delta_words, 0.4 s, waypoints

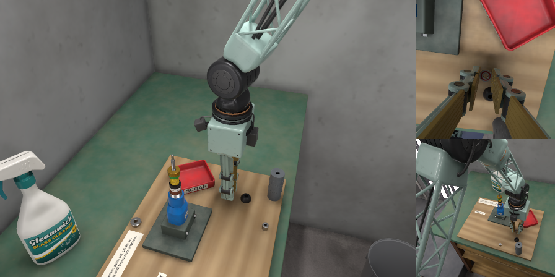R 53 662 623, 1 100 -1, 32 1 95, 21. Camera 727, 0 62 78, 100 0 0

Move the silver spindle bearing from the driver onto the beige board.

R right 1 down 17 tipaway 0 close 21
